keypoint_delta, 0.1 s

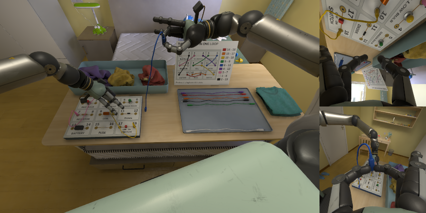R 11 225 440, -95 14 -26, -29 -24 93, 5, tips 0 -13 129, 23 91 139, 0 9 130, -23 88 141. L -243 509 426, 44 86 25, -49 0 87, 23, tips 0 21 145, 23 -101 130, 0 -20 147, -23 -100 131. Base. Head -19 54. Camera 685, 0 81 58, 100 0 0

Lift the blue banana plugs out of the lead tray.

R473482515495467505500477498t500502499i500500500m500496498r500500500 L500500500498500503502500496t500501500i500498498m500500500r500498498 B500500500 E500500
